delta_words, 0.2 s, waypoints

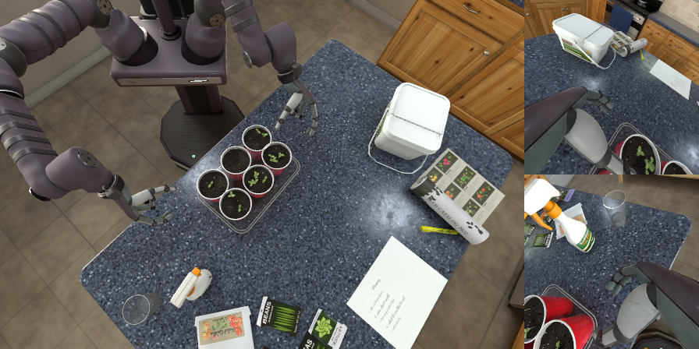R -244 712 154, 76 60 24, -27 64 -72, 70, tips 15 0 140, 24 85 140, 6 84 140, -9 32 70, -23 32 63. L 128 666 382, -18 66 -73, -90 -41 -14, 112, tips 15 20 139, 23 -107 141, 7 -106 141, -9 -32 70, -22 -31 63. Camera 834, 4 94 33, 100 -4 0

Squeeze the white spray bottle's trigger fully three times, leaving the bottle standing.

R left 102 up 30 away 50 tipaway 1 cw 4 open 1t500500500i500500500m500500500r500500500l500500500 L left 4 up 65 near 48 tipaway 1 cw 13 tipright 16 open 2t500503499i500499500m500498500r500500500l500499499
